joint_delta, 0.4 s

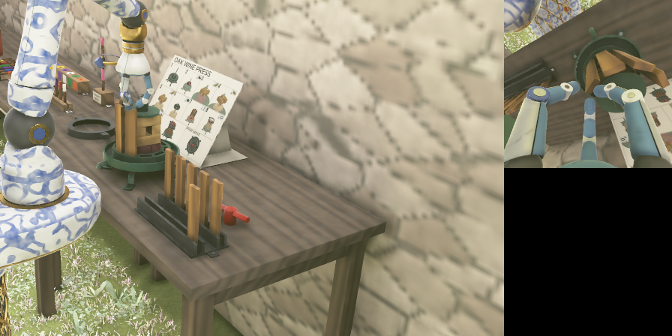R joints -4 8 24 110 -3 64 -7, 402 171 242, -1 0 -100, 81 59 0, 22, tips 0 -23 146, 13 12 144, -13 11 143. Torso joints 537. Base. Camera -350 -1331 764, 58 72 -39, 80 -60 8

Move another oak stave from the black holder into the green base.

R591413423576538507396527t500489500i515505502m484506503 B500500500
